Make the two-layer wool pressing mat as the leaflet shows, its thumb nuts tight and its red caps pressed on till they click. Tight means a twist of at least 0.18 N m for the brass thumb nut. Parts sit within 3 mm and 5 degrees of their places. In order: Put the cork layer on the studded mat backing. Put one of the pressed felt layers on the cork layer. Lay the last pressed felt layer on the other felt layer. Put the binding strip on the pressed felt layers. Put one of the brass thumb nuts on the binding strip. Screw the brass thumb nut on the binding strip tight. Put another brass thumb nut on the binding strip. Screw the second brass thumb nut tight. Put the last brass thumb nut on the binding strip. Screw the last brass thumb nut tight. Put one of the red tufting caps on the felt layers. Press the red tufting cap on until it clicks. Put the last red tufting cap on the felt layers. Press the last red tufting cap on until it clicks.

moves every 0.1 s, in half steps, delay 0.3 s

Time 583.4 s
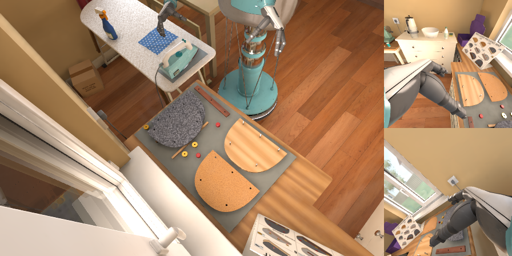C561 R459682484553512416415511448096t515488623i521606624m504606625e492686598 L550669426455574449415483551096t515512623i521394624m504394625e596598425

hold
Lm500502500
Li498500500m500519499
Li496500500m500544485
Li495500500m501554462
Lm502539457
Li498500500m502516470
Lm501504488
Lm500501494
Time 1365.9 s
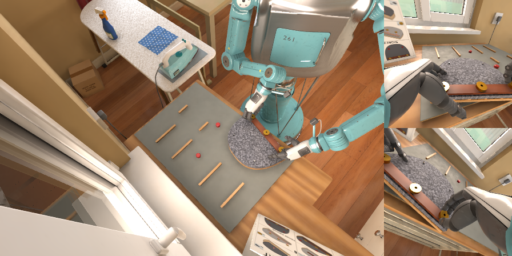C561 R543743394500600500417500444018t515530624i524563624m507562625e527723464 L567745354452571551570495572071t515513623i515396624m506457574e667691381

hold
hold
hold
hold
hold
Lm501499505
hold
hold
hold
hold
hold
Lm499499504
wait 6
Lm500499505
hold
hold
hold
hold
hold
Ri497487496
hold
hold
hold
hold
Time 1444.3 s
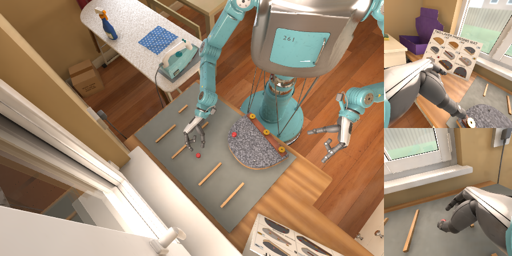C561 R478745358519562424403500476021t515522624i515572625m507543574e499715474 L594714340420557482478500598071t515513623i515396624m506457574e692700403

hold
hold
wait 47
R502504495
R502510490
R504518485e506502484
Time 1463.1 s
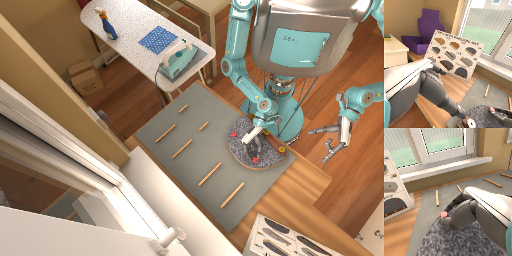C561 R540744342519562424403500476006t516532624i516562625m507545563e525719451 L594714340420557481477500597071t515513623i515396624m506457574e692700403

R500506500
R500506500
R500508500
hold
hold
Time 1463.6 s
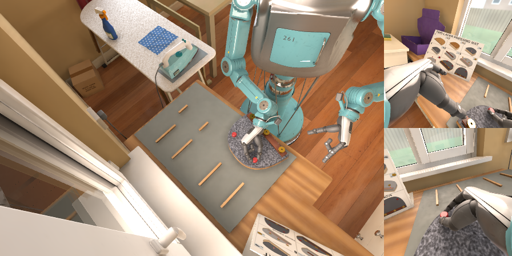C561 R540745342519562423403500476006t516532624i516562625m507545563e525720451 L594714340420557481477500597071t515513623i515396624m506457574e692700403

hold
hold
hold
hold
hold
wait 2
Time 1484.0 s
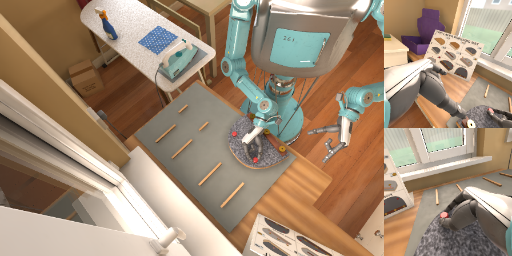C561 R540745343519562424403500476008t515531624i515563625m507545563e525720451 L594714340420557481477500597071t515513623i515396624m506457574e692701403

R501502502t500502499i500498499
Rt500499500i500501500
Rt500499500i500501500
Rt500498500i500501500
Rt500497500i500502500
Rt500494500i500506500m500500502
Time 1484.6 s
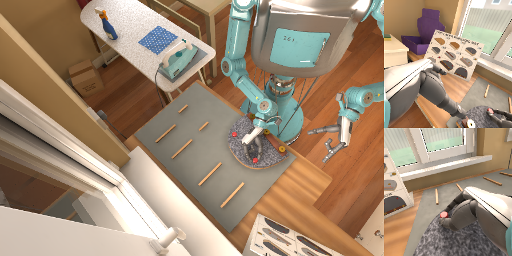C561 R540746343519562423403500476010t515530624i515565625m507545563e525720451 L594714340420557481477500597071t515513623i515396624m506457574e692701403

Rt500494500i500506500m500501504
Rm500500506
Rm500500506
Rt500498501m500499505
R500496500m500499504
R500492500t500499500m500499503
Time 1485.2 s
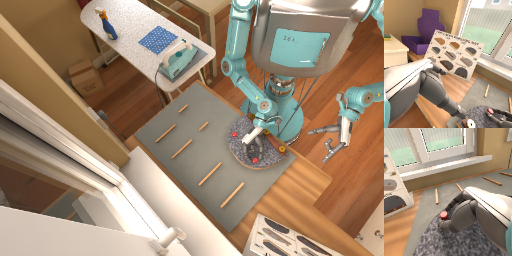C561 R540746343519562424403500476020t515523624i515571626m507545567e525720451 L594714340420557481477500597071t515513623i515396624m506457574e692701403

R499484498
R499474498
R500460500
R500452500
R500452500
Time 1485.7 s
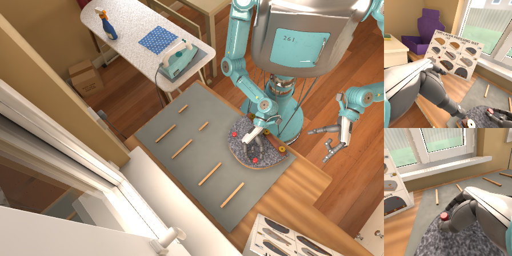C561 R540744343519562424403500476021t515521624i515572626m507544573e525720451 L594714340420557481477500597071t515513623i515396624m506457574e692701403

R502460499e493494490
R500476500
R500492500
hold
hold
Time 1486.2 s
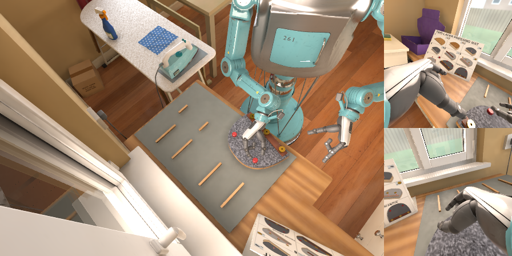C561 R540733343519562424403500476021t515521624i515572626m507544574e525719449 L594714340420557481477500597071t515513623i515396624m506457574e692700403

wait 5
R495494504502496499500t500495500i500506500
R492486510503490497500t500489500i500511500e467494504
R485478520506484493500t500484500i500515500e446492511
R479470527507476492500t500483500i500517500
R475464531506470493500t500482500i500517500
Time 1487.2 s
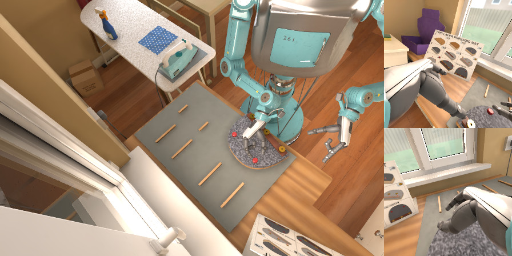C561 R540731343520562424403500475023t515520624i515574626m507544574e524719449 L594714340420557481477500597071t515513623i515396624m506457574e692700403

R475460533501468493500t500483499i500516498
R476462535496466495500t501488499i501510498
R478464534493466499500
R479466531489470500500
R482468528488474503500t500499500
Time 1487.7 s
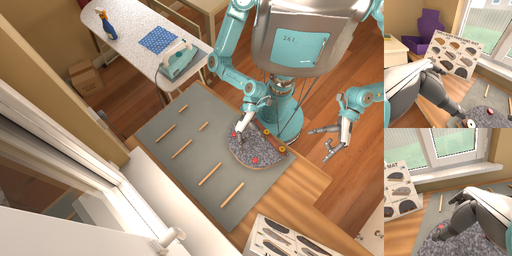C561 R536724350539563433411507455064t515494624i515601625m507544574e507716455 L594714340420557481477500597071t515513623i515396624m506457574e692701403

R486478522488480503500
R491486513492486501500
R496492506
hold
hold
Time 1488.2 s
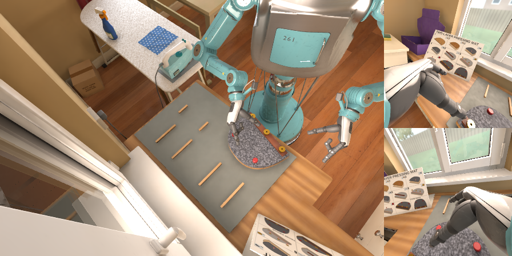C561 R531715358554558440425501434072t515488623i516605624m507544574e491709466 L594714340420557481477500597071t515513623i515396624m506457574e692701403

R500502500500500500500
hold
hold
hold
hold
hold
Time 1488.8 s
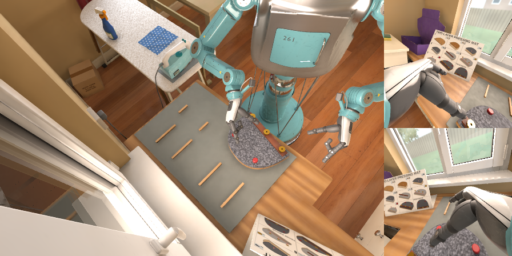C561 R531714359556557440427500432072t515488623i516605624m507544574e490707467 L594714340420557481477500597071t515513623i515396624m506457574e692701403

hold
hold
hold
hold
hold
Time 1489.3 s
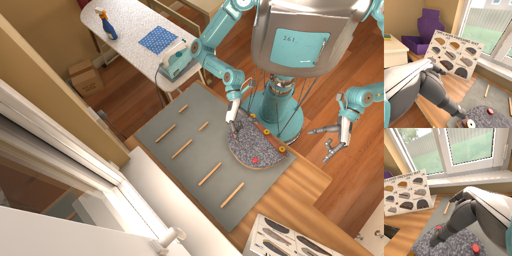C561 R531714359556557440427500432072t515488623i516605624m507544574e490707467 L594714340420557481477500597071t515513623i515396624m506457574e692701403

hold
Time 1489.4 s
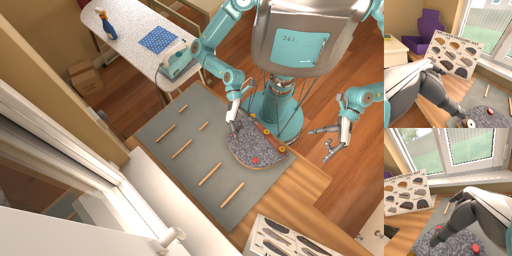C561 R531714359556557440427500432072t515488623i516605624m507544574e490707467 L594714340420557481477500597071t515513623i515396624m506457574e692701403

hold
hold
hold
hold
hold
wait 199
done
